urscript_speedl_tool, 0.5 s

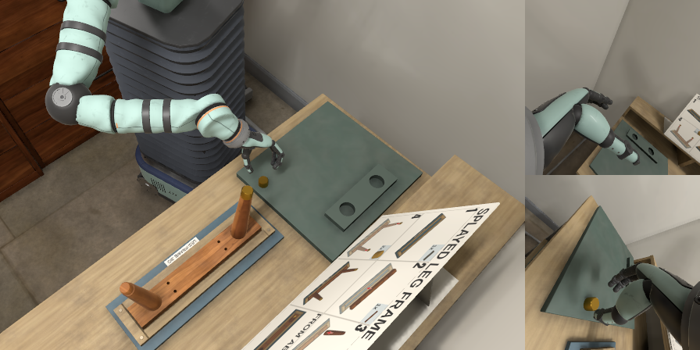R 16 937 609, 11 95 -30, 95 0 32, 44, tips 13 11 104, 18 68 105, 3 68 105. L 176 658 914, 1 39 -92, -98 -18 -9, 81, tips 13 10 103, 18 -89 104, 3 -89 105. Camera 1012, 2 85 53, 100 -2 0

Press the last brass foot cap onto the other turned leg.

speedl(in_tool([0.000, -0.003, 0.075, 0.00, -0.01, -0.01]), a=5) # right
rq_move(114) # right
set_thumb([0.000, 0.000, 0.000]) # right
set_index([0.000, 0.000, 0.000]) # right
set_middle([0.000, 0.000, 0.000]) # right
speedl(in_tool([0.000, 0.000, 0.000, 0.00, 0.00, 0.00]), a=5) # left
rq_move(0) # left
set_thumb([0.000, 0.000, 0.000]) # left
set_index([0.000, 0.000, 0.000]) # left
set_middle([0.000, 0.000, 0.000]) # left
